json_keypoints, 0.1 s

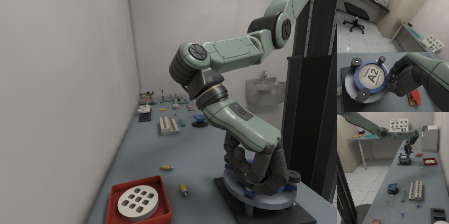R 671 185 96, -1 0 -100, -26 96 0, 16, tips 20 39 149, 31 73 150, 8 75 150, -13 49 71. Camera 929 355 317, -44 -86 -25, -88 48 -8
{"arm": {"points": [671.7, 184.6, 216.3, 675.8, 166.9, 96.3, 666.2, 202.1, 96.3], "thumb": [19.9, 38.8, 148.5], "index": [31.4, 73.2, 149.7], "middle": [8.2, 75.5, 149.9], "ring": [-13.3, 49.3, 70.9]}}

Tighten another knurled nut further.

{"arm": {"points": [670.8, 184.7, 216.2, 671.9, 173.9, 96.2, 670.3, 195.5, 96.2], "thumb": [21.9, 63.7, 139.0], "index": [28.4, 61.2, 145.7], "middle": [7.2, 61.9, 143.9], "ring": [-13.3, 49.9, 68.4]}}
